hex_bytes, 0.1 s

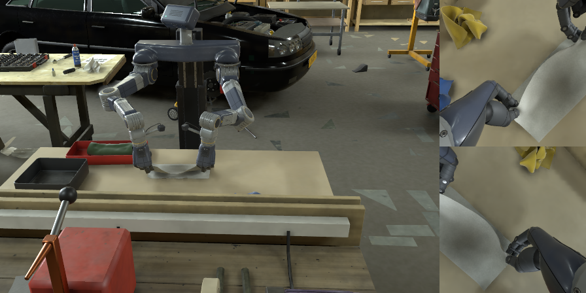R -312 876 1662, 3 79 62, 15 61 -78, 0, tips 16 40 125, 23 53 125, 7 52 127, -10 43 56, -22 42 51. L -79 877 1664, 4 79 62, 23 -61 76, 0, tips 16 -41 124, 24 -50 126, 6 -48 126, -10 -43 56, -22 -42 51. Base. Camera 1744, 0 43 90, 100 1 0

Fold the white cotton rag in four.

7FD82381C8027F37FAFFF8008008008008008008008008008008008008008008007F77DB81A80C7F780BFFF800800800800800800800800800800800800800800800800800800
